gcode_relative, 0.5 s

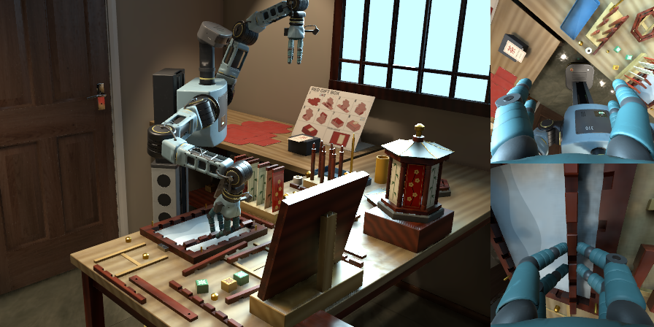R 214 -594 41, -28 18 -94, 73 -60 -33, 8, tips 19 -12 130, 19 12 130, -19 13 130, -19 -12 130. L 395 113 504, 0 0 -100, 0 -100 0, 112, tips 19 66 131, 19 -66 131, -19 -66 131, -19 66 131. Base. Camera 493 -2133 765, -12 94 -30, 99 14 2

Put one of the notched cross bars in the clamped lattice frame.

T1 G91 G1 X1.7 Y2.0 Z-5.4 A1.8 B-1.2 C-0.5 S0.0
T2 G91 G1 X-0.5 Y-0.2 Z0.2
